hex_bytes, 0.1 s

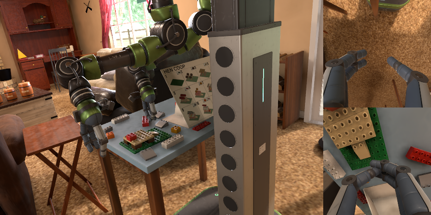R -93 392 990, 4 100 -1, -43 3 90, 0, tips 0 4 138, 12 -5 139, -12 -4 140. L -232 322 623, 0 100 0, 66 0 -76, 42, tips 0 30 145, 12 -29 146, -12 -29 147. Base. Camera 462, -4 33 94, 99 13 0

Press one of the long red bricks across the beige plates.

77C9417D48177E48B5ACC8007D7803800800800800800800800800800800800800A9B800800800800800800800800800800800800
